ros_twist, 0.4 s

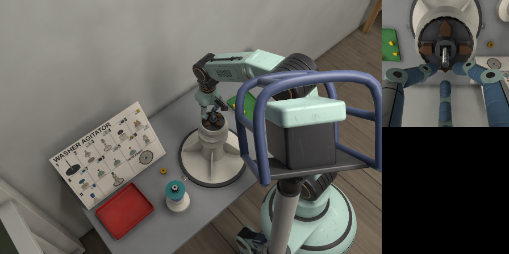R 425 8 323, 1 0 -100, 56 83 0, 26, tips 0 -21 146, 18 10 146, -18 10 147. Base. Camera -125 540 1463, 41 -33 -85, -69 -73 -5

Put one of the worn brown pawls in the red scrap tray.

twist: {linear: {x: 0.001, y: 0.000, z: -0.043}, angular: {x: 0.00, y: 0.00, z: 0.00}}
gripper: {position: 0.017}
thumb: {thumb_x: 0.000, thumb_y: 0.011, thumb_z: 0.000}
index: {index_x: -0.008, index_y: -0.005, index_z: 0.000}
middle: {middle_x: 0.010, middle_y: -0.004, middle_z: 0.000}
cmd_vel: {linear: {x: 0.000, y: 0.000}, angular: {z: 0.000}}
